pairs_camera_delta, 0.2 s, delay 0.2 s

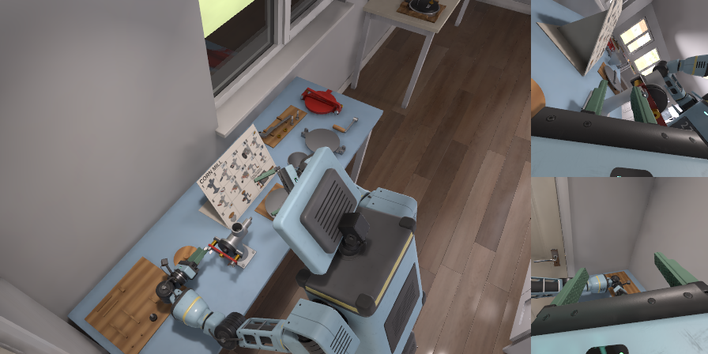R 2 61 1219, -88 42 -22, -46 -88 15, 110. L -262 303 1554, 56 -66 49, 57 -12 -81, 40. Base. Camera 1561, -1 -60 -80

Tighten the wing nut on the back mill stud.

R: position x=+0 y=+0 z=+0 | L: position x=+8 y=-11 z=-23 rotation rx=-5.6 ry=+6.4 rz=-5.4 | base forward=+0 left=+0 turn_left=+0.0
